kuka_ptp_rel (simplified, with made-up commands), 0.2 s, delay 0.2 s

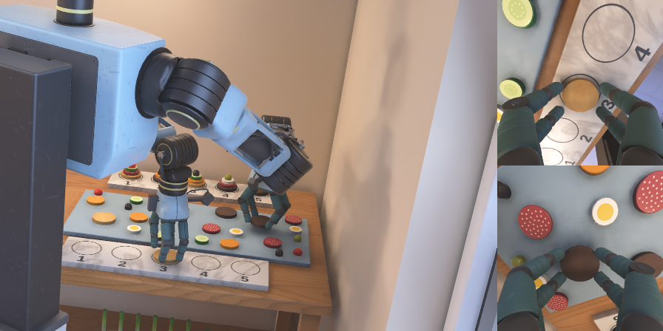R joints 50 23 -55 64 50 -87 -59, 555 -184 41, 0 0 -100, 0 100 0, 37, tips 19 -27 131, 19 27 131, -19 27 131, -19 -27 131. L joints 69 -2 -109 95 -114 75 -28, 282 -93 37, 0 0 -100, -66 -75 0, 45, tips 19 32 131, 19 -30 131, -19 -30 131, -19 30 131. Torso joints 825. Base. Camera -997 -836 804, 85 39 -35, 45 -88 13

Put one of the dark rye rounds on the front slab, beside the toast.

R: PTP_REL {A1 -5.38, A2 5.75, A3 0.42, A4 13.49, A5 0.03, A6 -2.02, A7 5.83}
R: GRIP(22.0)
L: PTP_REL {A1 1.48, A2 6.33, A3 0.98, A4 2.91, A5 0.73, A6 -0.23, A7 1.21}
L: GRIP(49.4)
